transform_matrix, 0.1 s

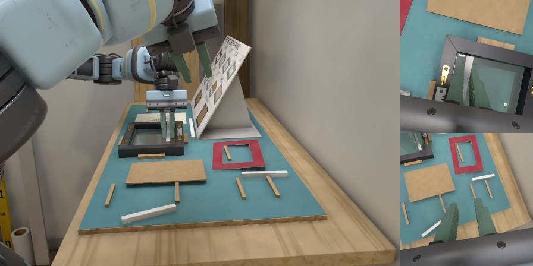R 472 -216 280, 37 44 -82, 92 -29 26, 26. L 465 106 51, -8 -41 -91, -98 18 1, 10. Base. Camera 333 -789 384, 23 91 -34, 97 -25 -2
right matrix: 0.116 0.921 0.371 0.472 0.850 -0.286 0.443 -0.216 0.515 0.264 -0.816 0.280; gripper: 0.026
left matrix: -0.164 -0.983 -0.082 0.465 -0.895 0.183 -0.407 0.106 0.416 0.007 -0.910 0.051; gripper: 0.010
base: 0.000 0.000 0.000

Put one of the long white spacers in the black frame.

left matrix: -0.163 -0.983 -0.082 0.464 -0.892 0.183 -0.414 0.102 0.422 0.006 -0.907 0.044; gripper: 0.000
